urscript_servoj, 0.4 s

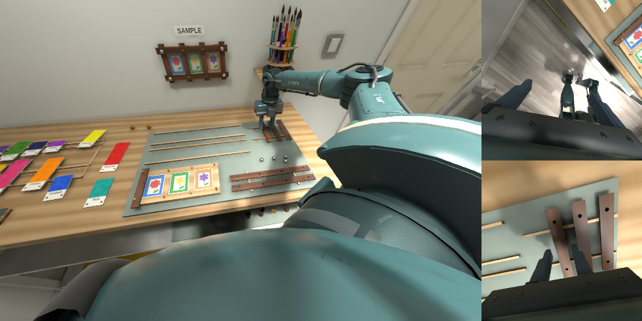R joints 86 67 -100 66 -86 77 29, 482 -531 906, 0 0 -100, -50 -86 0, 37. L joints 112 65 -85 125 -67 104 -116, 332 251 1129, 0 0 -100, 0 -100 0, 110. Torso joints 422. Base. Head -40 48. Camera 90 -51 1348, 51 -43 -74, -64 -77 0
servoj([1.4993, 1.1608, -1.7499, 1.1490, -1.4951, 1.3381, 0.5096]) # right
rq_move(169) # right
servoj([1.9612, 1.1372, -1.4879, 2.1897, -1.1741, 1.8222, -2.0291]) # left
rq_move(0) # left
set_torso([0.422])
set_base([0.000, 0.000, 0.0000])
set_head([-0.6979, 0.8362])

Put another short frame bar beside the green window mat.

servoj([1.4869, 1.1562, -1.7519, 1.1454, -1.4965, 1.3231, 0.5114]) # right
servoj([1.9610, 1.1364, -1.4880, 2.1892, -1.1742, 1.8223, -2.0290]) # left
set_head([-0.6954, 0.8350])
